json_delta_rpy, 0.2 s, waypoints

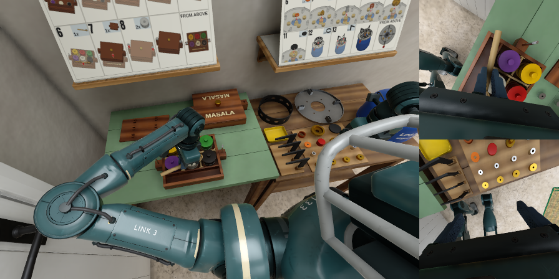R 320 -201 153, 0 0 -100, 0 -100 0, 110. L 319 357 103, -10 24 -97, 92 39 0, 11. Base. Camera 33 263 686, 54 -1 -84, -6 -100 -3

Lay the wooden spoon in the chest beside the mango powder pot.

{"left": {"position": {"x": -10.4, "y": -26.5, "z": -16.0}, "rotation": {"roll": 0.1, "pitch": 0.5, "yaw": -13.0}, "grip": 0.00}}
